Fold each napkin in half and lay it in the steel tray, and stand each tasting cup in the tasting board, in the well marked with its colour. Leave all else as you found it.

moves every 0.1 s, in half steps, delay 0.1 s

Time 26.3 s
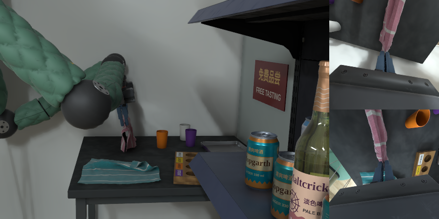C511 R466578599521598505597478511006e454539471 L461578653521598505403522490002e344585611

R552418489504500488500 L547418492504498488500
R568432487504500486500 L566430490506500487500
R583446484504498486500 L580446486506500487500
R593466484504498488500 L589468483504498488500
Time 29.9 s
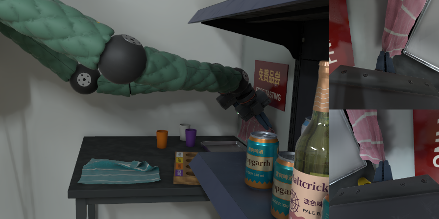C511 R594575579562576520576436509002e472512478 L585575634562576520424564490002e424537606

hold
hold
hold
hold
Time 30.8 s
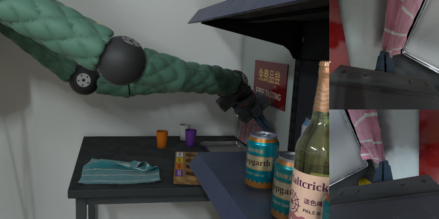C511 R593578579562576520576436509002e471513478 L584578634562576520424564490002e423538606

R447530491 L447532491500500500500
R433518489 L433520489499500504500
R429518489 L429518491498500512500
R433524491 L435524492497498520500e490510503
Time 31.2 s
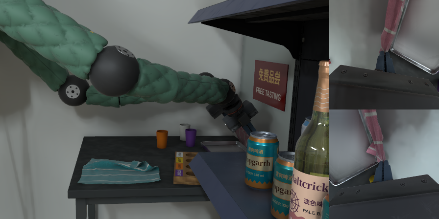C511 R581585577562576520576436509002e468518470 L572585632560578519423563490002e414549604

R440534492 L440532492495498526500e503496506
R450538494 L448538495494498528500
R456542494 L456542494497498526500
R460544495 L460544495497500524500
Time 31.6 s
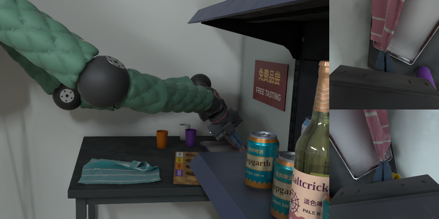C511 R569593575562576520576436509002e464524463 L560593630545588517413547487002e409553603

R462542495 L464542495495500522500
R466540496 L466540496495498520500
R474532497 L474530497498498514500
R484518498 L482520500499500510500
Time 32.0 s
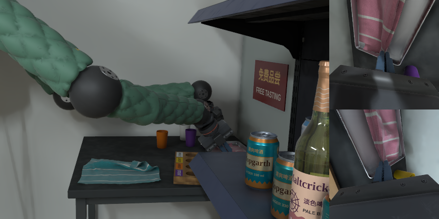C511 R562603574562576519576436509002e460530461 L553602629531594515407533486002e410552602

R490508501
hold
L498498502
hold
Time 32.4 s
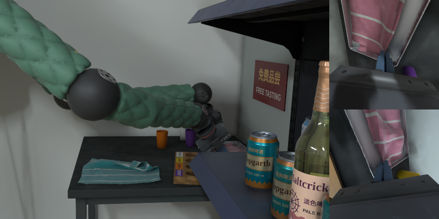C511 R561605574562576520576436509002e459531460 L552604629528595514406530486002e410552603

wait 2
L496496503
R496494503
L498496504
R498496502
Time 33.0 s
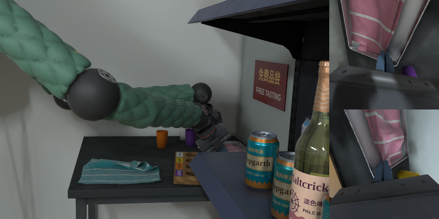C511 R561605574562576520576436509002e459531460 L552604629528595514406530486002e410552603

hold
hold
hold
R496496499500500498513 L496496501500500500513
hold
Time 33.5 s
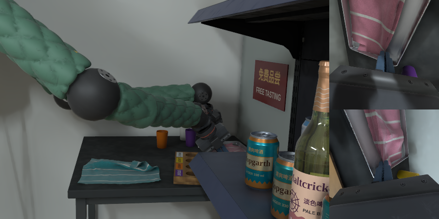C511 R561604574562576520576436509002e459531461 L552604629528595514406530486002e410552603

hold
R498496502
R494492501 L494494499
R486484500 L484488498
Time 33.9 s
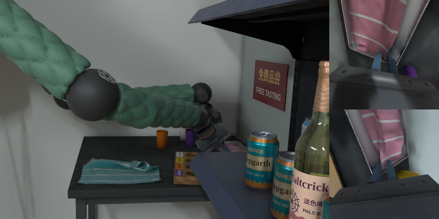C511 R561604574562576520576435509015e458531460 L552604629528595514406530486015e410552603

R478476497 L474482495
R470470496 L467478494
R464464495 L465472489
R462460497 L466464485
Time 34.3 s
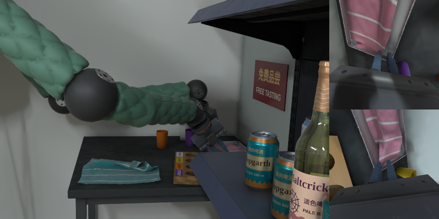C511 R557600573562576520576435509015e458531456 L547601628528595514406530486015e406556601

R457464490499500504503 L462458479
R442470480499498510500 L453460470498500502500e481514488
R427480470500498514507 L441472458498500504500e474520483
R410492460502498518500 L426486448497500506500e461528471
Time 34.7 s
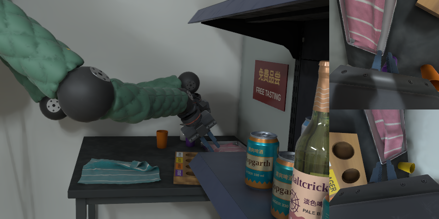C511 R545593570559579520579439510015e457529448 L537593622527595514405529486015e399561597

R401500455501498520512 L419500443495500505500e454530466
R395504452501496522500 L417502443495500505500e449530469
R399502455503496523504 L418502445497500506500e449528491
R397504454503496523500 L416504445495500505500e445530519
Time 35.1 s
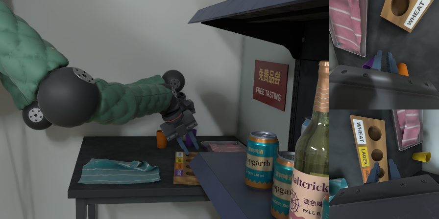C511 R524593560546586522587451511031e452529433 L520592609524596511404525485015e386570590

R399502457501496522505 L418504445495500505500e448528511
R397502456501498524500 L416504445495500505500e448526509
R399502455501498522505 L417502443495500505500e450522514
R399502453503496523500 L417504443495500505500e450518498
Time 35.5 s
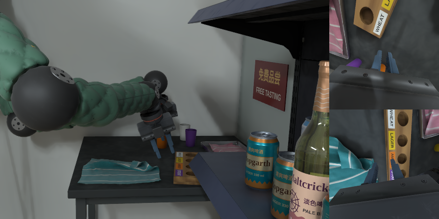C511 R501594550530592525593466512041e446528419 L502593597521597508404522484015e372577592

R399502453503496523504 L418504445495500505500e450516477
R395500452501496522500 L415502441495500507500e448516467
R397502455501498522505 L416502445495500505500e448514467
R397502454503498525500 L416502445495500505500e448514483
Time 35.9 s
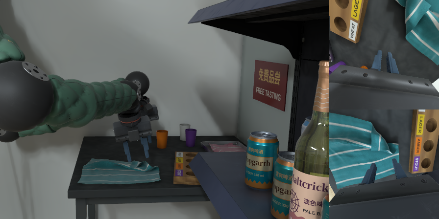C511 R480594539515595527597481514050e438525406 L484594584517598505403517484015e358582589

R401500455503496523504 L418502445497500506500e451512492
R410498460501496520500 L427502452497500506500e456508484
R425500468500498516500 L442502462e464504479
R454500482501498510500 L463500475498500502500e482502484
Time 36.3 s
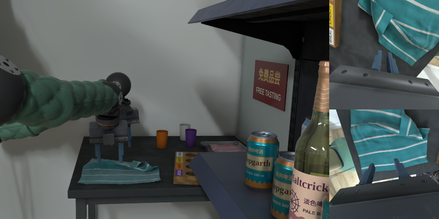C511 R459595530499596529599496516054e430522395 L468595572513599503402513483015e344585585

R477500491501498506500 L481498490498500502500
R488498496 L490500497
R494498499500500502500
L496498499
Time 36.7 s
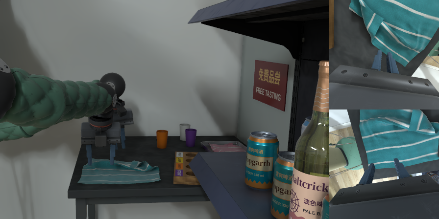C511 R455595527495596529599500516054e428520392 L464595570512599502402512483015e340586583

hold
hold
R498496502
hold
hold
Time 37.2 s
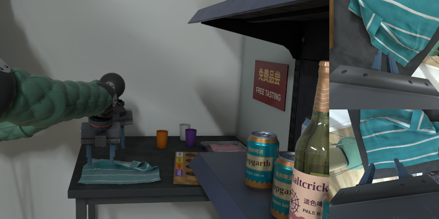C511 R455595527495596529599500516054e428520392 L464595570512599502402512483015e340586582

hold
R498510502 L502508500500500502500
R500524502 L506524499499500504500
R501544504 L511544495499502506500
R503556504 L511554493497502506500
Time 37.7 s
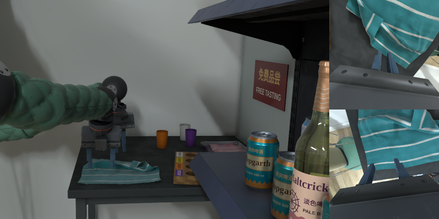C511 R455599528495596529599500516054e428521392 L465599569510599502402510483015e341585582

R502550502 L506548497
R500532500 L500530502e503500506
R496514501 L493514505
R496506501 L491504511
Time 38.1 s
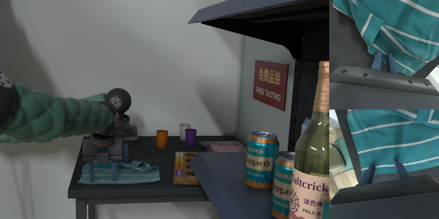C511 R456608528495595529599500516054e426525394 L467608569508600501402508484015e341585582

L490502519
L487502526
L482502532
L482502534
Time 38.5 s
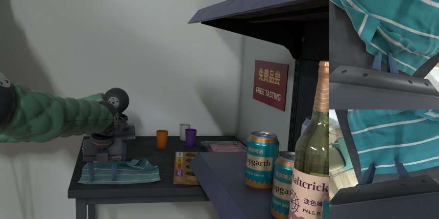C511 R456608528495595529599500516054e426525394 L464608572508600500402508484015e339586584

L482502532
L482502530
L485502524502500500500
L490502517
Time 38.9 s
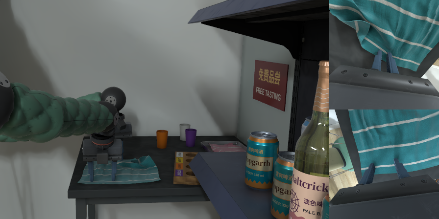C511 R456608528495595529599500516054e426525394 L461608578508600500402508484015e336587586

hold
L495502507
hold
hold
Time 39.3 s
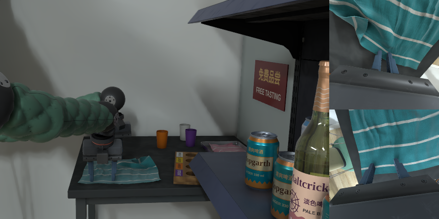C511 R456608528495595529599500516054e426525394 L461608579508600501402508484015e335587587

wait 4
L496494501
L497484494e512498502
L503472474e521496491
L508468457500500500500e529494476
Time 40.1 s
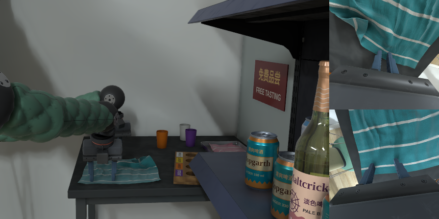C511 R456608528495596529599500516054e426525394 L461606578508600501402508484015e335587587

L516478438500500502500e537492477
L522492426e544492488
L521506432500500502500e543492497
L515518447499500504500e533494494
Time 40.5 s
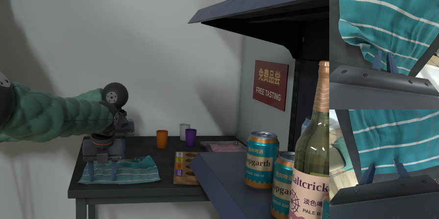C511 R456608528495595529599500516054e426525394 L465603564507600501402507484015e341585583

L510518469e524494499
L506516487e517498510
L504510502e514498514
L507502511e517498510
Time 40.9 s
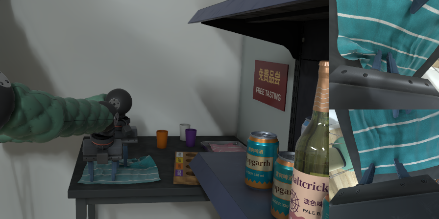C511 R456608528495595529599500516054e426525394 L467608558505600502401505484015e345585584

L515496522502500500500
L522496531
L526496536504500501500
L526498536504500501500
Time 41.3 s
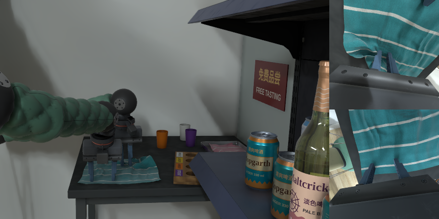C511 R456608528495595529599500516054e426525394 L471608563505600503401505484015e348584587

L528498536504500501500
L527498538506500501500
L527496538506500501500
L527496538504500501500e537490523
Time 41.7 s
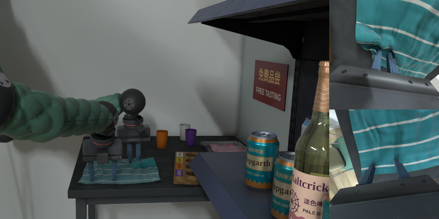C511 R456608528495595529599500516054e426525394 L477608569504600506401505484015e354583591

L526498536504500501500e535490525
L528496536506500499500
L526496534
L524496533504500501500
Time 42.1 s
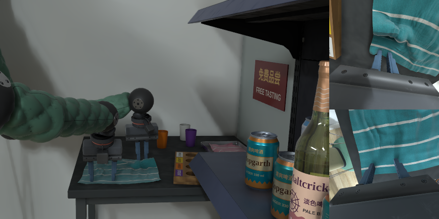C511 R456608528495596529599500516054e426525394 L484608578503599511401505484015e360581596

L519496527
L510498517502500500500
L503498508
hold
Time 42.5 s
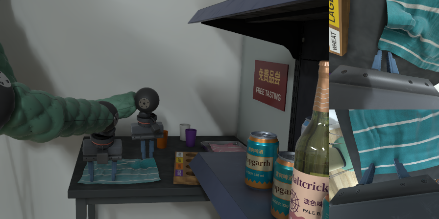C511 R456608528495596529599500516054e426525394 L488608583503599512401505484015e364580598

hold
L498490498498500500500
L497484494496500499500
L496482481492500499500
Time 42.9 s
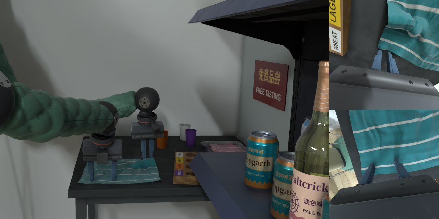C511 R456608528495596529599500516054e426525394 L488606582503599511401505484015e365580598

L498486467490500497500
L498500466488500496500
L498514471490500499500
L498520486492500499500
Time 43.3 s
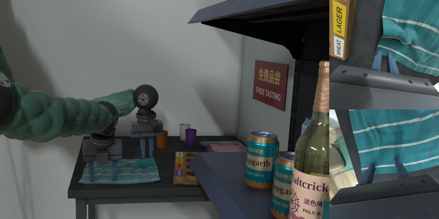C511 R456608528495595529599500516054e426525394 L488606576505600504401505484015e364580594

L496516498494500499500e502498502
L497508506
L496502512
L495502522
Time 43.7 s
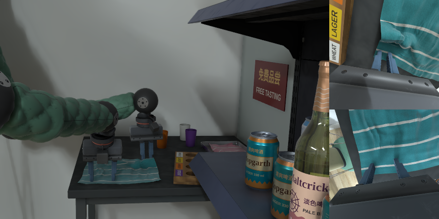C511 R456608528495595529599500516054e426525394 L488608575505600501401505484015e363580593

L496502530
L496502534
L496502534
L495502526
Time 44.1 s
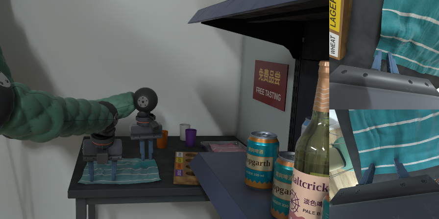C511 R456608528495595529599500516054e426525394 L487608580505600500401505484015e362581596

R496504501 L496500518
R496494501 L497490510
R498482502498500500500 L495478505500500500509
R508466503495502495500 L480464499500502498500
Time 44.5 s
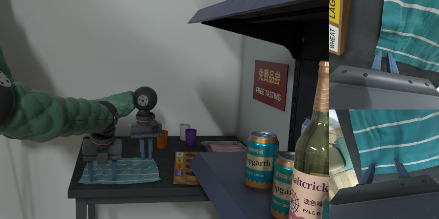C511 R456607528495596529599500516054e426525394 L487607583505600500401505484015e362581597

R518462502487504492500 L460462495501502496522
R528478502481504491500 L442478493501502496500e461512507
R536492503475504489500 L429494491501504496513
R542500501474506486500 L425502490501504496500
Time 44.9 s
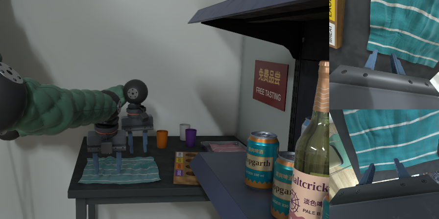C511 R461602528501598519599496514054e430524397 L477602582507600501401507485047e355583598

R538500503475506487500 L433502489501504496505
R528500500483504492500 L450500494
R516498500489502495500 L468500496500502500500
R508498499 L482500498
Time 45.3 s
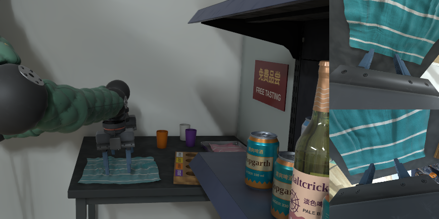C511 R469602528509600503599491511054e436527405 L465602580510600501401510488056e341586598

R502498502496500498500 L490500499
hold
hold
hold
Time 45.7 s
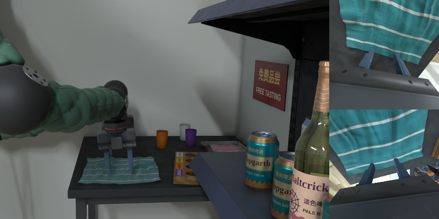C511 R469602528510599501599490512054e437527407 L464602580509600501401509488056e339586598

R498506498501500506500 L498504498499502504500
R501514494500502512500 L497512494499502510500
R501520492498502514500 L499522494500502512500e526496499
R501524492498500512500 L499526496501502510500e522496501
